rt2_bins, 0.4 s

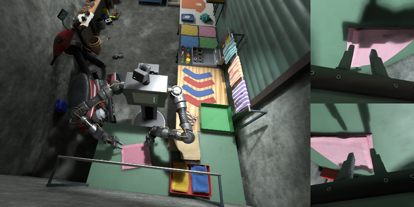R 486 -196 856, 14 55 -82, -92 -24 -32, 35. L 439 36 857, 39 -41 -82, 92 24 32, 35. Base. Camera 771 124 2278, -48 -3 -88, -9 100 2

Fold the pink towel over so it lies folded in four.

0 136 117 151 117 133 127 175 131 142 150 135 138 131 173 128 128 128
